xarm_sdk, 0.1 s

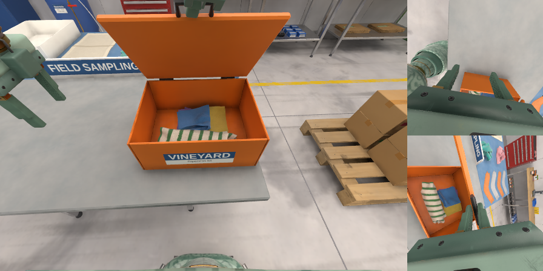R 498 18 398, 68 22 -70, 71 2 70, 13. L 416 328 241, 1 -1 -100, 100 3 1, 70. Base. Head 0 52. Camera 161 0 469, 62 0 -78, 0 -100 0
right.set_servo_cartesian([498.1, 18.5, 397.9, 134.7, -7.9, 99.8])
right.set_gripper_position(100)
left.set_servo_cartesian([416.5, 328.1, 241.1, 179.2, 0.5, 91.5])
left.set_gripper_position(543)
base.move(0.0, 0.0, 0.0)
head.move(0.0, 51.5)

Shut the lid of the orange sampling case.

right.set_servo_cartesian([484.8, 18.6, 387.5, 135.7, -8.1, 99.7])
right.set_gripper_position(98)
left.set_servo_cartesian([416.3, 327.9, 241.3, 179.2, 0.5, 91.5])
base.move(0.2, 0.0, 0.0)
